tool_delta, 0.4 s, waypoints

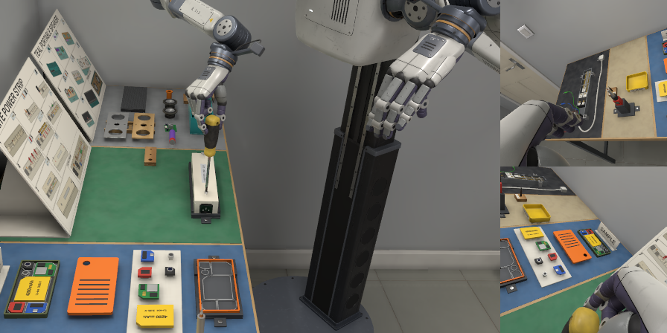R -29 617 1263, 18 96 -19, -71 -1 -70, 14, tips 14 26 124, 15 67 125, 6 45 63, -10 43 56, -22 41 51. L 273 379 866, 0 100 0, 78 0 62, 96, tips 15 12 123, 21 -106 124, 4 -106 125, -13 -107 122, -28 -104 102. Base. Camera 846, 5 49 87, 100 -10 0

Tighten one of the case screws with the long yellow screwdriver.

R502501502481499568487t503525491i504476492m500500501r500499501l501500501 L499499501 B500501500
